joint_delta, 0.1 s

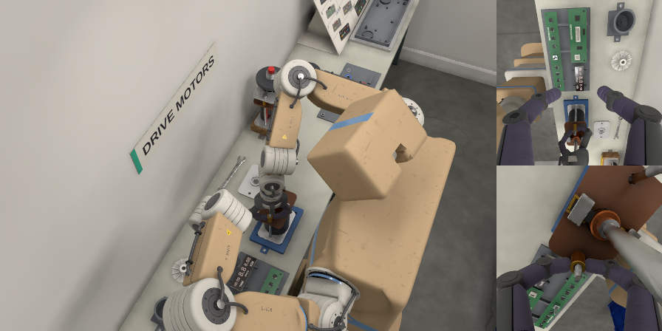R joints 114 -10 -111 109 -59 13 -2, 273 -23 144, 0 0 -100, -86 -51 -1, 13, tips 0 -17 130, 0 13 130. L joints 144 32 -112 127 -69 40 5, 296 219 316, 0 0 -100, 100 1 0, 46, tips 0 31 146, 0 -31 146. Torso joints 488. Base. Camera 4 563 1388, 28 -49 -83, -89 -45 -4

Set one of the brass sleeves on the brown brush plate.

R500500500500500501500487t500503499i500496499 L500500500500500500500501i500500500
